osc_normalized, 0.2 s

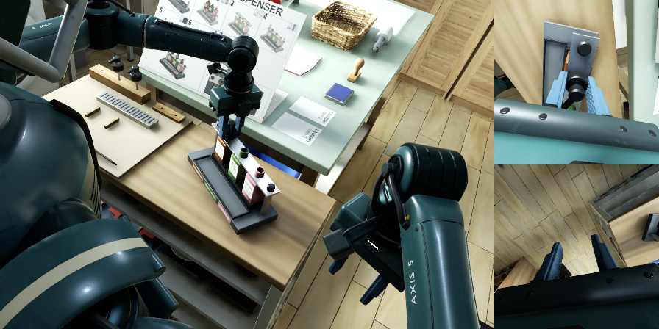R 358 -340 1074, 0 0 -100, 1 100 0, 46. L 548 117 927, 0 -1 -100, 97 -23 0, 30. Base. Camera 5 -396 1536, 57 46 -69, 73 -66 16

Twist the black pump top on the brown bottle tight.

[0.000, 0.000, 0.000, 0.000, 0.000, 0.000, 0.17, 0.000, 0.000, 0.000, 0.007, 0.000, -0.700, 1.00, 0.000, 0.000, 0.000]
